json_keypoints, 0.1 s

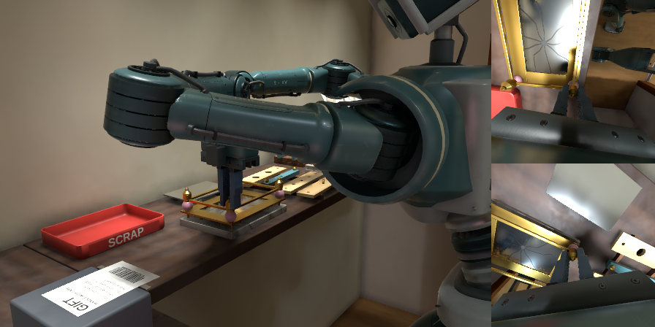R 461 19 924, 0 0 -100, 67 -75 0, 17. L 343 190 924, 0 0 -100, -100 10 0, 17. Base. Camera -194 821 1191, 60 -76 -23, -79 -62 -2
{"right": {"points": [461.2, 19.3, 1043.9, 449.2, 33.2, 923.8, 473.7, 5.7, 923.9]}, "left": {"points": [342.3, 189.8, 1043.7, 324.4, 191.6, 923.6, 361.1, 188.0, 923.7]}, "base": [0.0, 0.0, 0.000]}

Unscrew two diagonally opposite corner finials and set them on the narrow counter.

{"right": {"points": [460.8, 18.0, 1042.8, 446.8, 36.6, 922.8, 475.5, -0.4, 922.9]}, "left": {"points": [341.6, 190.9, 1043.6, 317.0, 194.2, 923.4, 368.2, 185.5, 923.9]}, "base": [-0.2, 0.0, 0.000]}
